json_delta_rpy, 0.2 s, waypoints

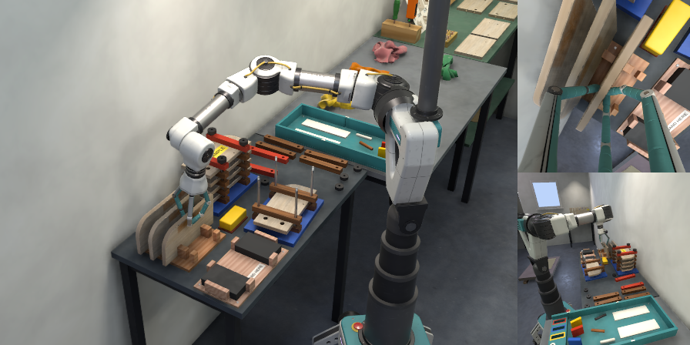R 663 -77 106, 15 -11 -98, -78 60 -18, 8, tips 0 -14 197, 4 8 195, -3 8 195. Base. Camera 596 1584 1437, -7 -82 -57, -100 9 0

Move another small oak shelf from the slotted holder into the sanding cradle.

{"arm": {"position": {"x": 0.3, "y": -0.6, "z": 9.0}, "rotation": {"roll": -0.4, "pitch": -0.4, "yaw": 0.5}, "grip": 0.32, "thumb": {"thumb_x": 0.0, "thumb_y": 39.0, "thumb_z": -18.6}, "index": {"index_x": -37.7, "index_y": -27.7, "index_z": -25.9}, "middle": {"middle_x": 38.4, "middle_y": -28.7, "middle_z": -26.9}}, "base": {"forward": 0.6, "left": -0.6, "turn_left": 0.0}}
